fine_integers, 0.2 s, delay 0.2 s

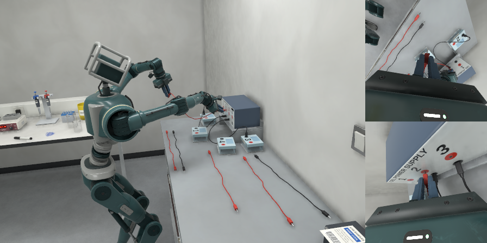R 742 50 157, 78 22 -58, -22 -78 -58, 11. L 416 144 294, 32 7 -95, 91 26 32, 11. Base. Camera -166 -1569 765, 34 88 -34, 92 -38 -6
74174,4951,15691,-23580,6384,-10817,1078,41598,14399,29378,17585,23164,3735,1078,0,0,0

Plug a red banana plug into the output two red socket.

75320,4498,15507,-23588,6442,-10842,0,41662,14396,29343,17587,23169,3725,0,-5,1,1
